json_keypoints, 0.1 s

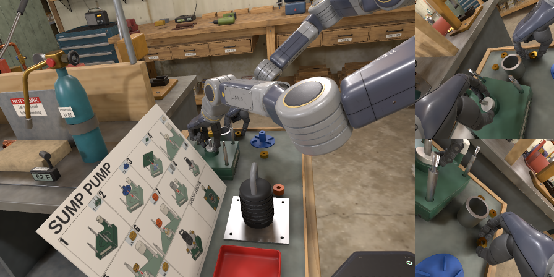R 521 -305 24, 0 0 -100, 99 -11 0, 17, tips 16 31 125, 25 62 126, 6 63 126, -10 43 56, -22 42 51. L 593 -123 86, 0 0 -100, -69 72 0, 30, tips 16 -25 123, 23 -70 125, 6 -70 125, -10 -40 66, -21 -39 60. Base. Camera 441 638 546, 18 -85 -49, -98 -12 -15
{"right": {"points": [521.3, -305.2, 144.3, 503.0, -303.2, 24.3, 539.3, -307.3, 24.3], "thumb": [15.6, 31.1, 124.5], "index": [24.8, 61.8, 125.9], "middle": [6.0, 63.4, 125.5], "ring": [-10.0, 43.0, 56.3], "little": [-22.0, 41.8, 51.4]}, "left": {"points": [592.7, -123.1, 206.4, 575.8, -105.0, 86.4, 609.9, -140.9, 86.4], "thumb": [15.6, -25.4, 123.5], "index": [23.4, -69.6, 125.1], "middle": [6.0, -70.3, 124.5], "ring": [-9.7, -40.3, 65.8], "little": [-21.5, -39.0, 59.5]}, "base": [0.0, 0.0, 0.000]}

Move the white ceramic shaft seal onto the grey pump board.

{"right": {"points": [521.1, -305.9, 143.3, 500.0, -303.6, 23.4, 541.8, -308.3, 23.3], "thumb": [15.5, 28.0, 124.5], "index": [23.8, 65.2, 125.8], "middle": [6.0, 66.9, 125.4], "ring": [-10.0, 43.5, 55.6], "little": [-21.0, 40.9, 51.3]}, "left": {"points": [592.7, -123.2, 206.7, 575.4, -104.6, 86.7, 610.5, -141.5, 86.8], "thumb": [14.7, -21.1, 124.2], "index": [23.4, -65.5, 125.2], "middle": [6.0, -69.4, 125.3], "ring": [-9.8, -40.3, 65.8], "little": [-21.3, -39.0, 60.2]}, "base": [0.1, -0.3, 0.000]}
